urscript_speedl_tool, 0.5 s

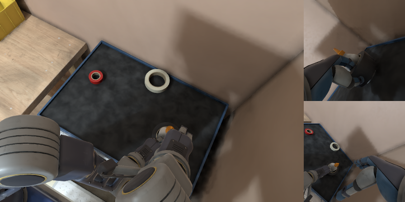R 68 456 92, 0 100 0, 48 0 88, 81, tips 13 -10 103, 18 89 104, 3 90 105, -11 90 102. L 87 779 180, 34 87 36, -60 50 -63, 19, tips 13 -22 104, 20 -53 105, 5 -53 105, -8 -36 47. Camera 850, 8 90 42, 100 -8 0

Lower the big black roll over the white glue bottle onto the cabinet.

speedl(in_tool([0.000, 0.000, 0.000, 0.00, 0.00, 0.00]), a=5) # right
rq_move(0) # right
set_thumb([0.000, 0.000, 0.000]) # right
set_index([0.000, 0.000, 0.000]) # right
set_middle([0.000, 0.000, 0.000]) # right
set_ring([0.000, 0.000, 0.000]) # right
speedl(in_tool([0.000, 0.034, 0.056, 0.00, 0.00, 0.00]), a=5) # left
rq_move(243) # left
set_thumb([0.000, 0.000, 0.000]) # left
set_index([0.000, 0.000, 0.000]) # left
set_middle([0.000, 0.000, 0.000]) # left
set_ring([0.000, 0.000, 0.000]) # left
